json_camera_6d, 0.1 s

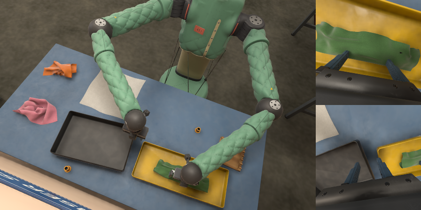R -111 156 995, -9 45 89, 94 34 -7, 50. L 120 379 1009, -10 45 89, 95 31 -6, 110. Base. Camera 1089, 9 -44 -89
{"right": {"position": [-0.111, 0.156, 0.995], "rotation": [0.338, -0.827, 0.450, 0.937, 0.342, -0.075], "gripper": 0.050}, "left": {"position": [0.120, 0.379, 1.009], "rotation": [0.303, -0.838, 0.454, 0.948, 0.313, -0.056], "gripper": 0.110}, "base": [0.000, 0.000, 0.000]}

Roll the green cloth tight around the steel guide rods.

{"right": {"position": [-0.111, 0.156, 0.995], "rotation": [0.338, -0.827, 0.449, 0.937, 0.342, -0.075], "gripper": 0.050}, "left": {"position": [0.119, 0.382, 1.009], "rotation": [0.304, -0.838, 0.454, 0.948, 0.314, -0.055], "gripper": 0.110}, "base": [0.000, 0.000, 0.000]}
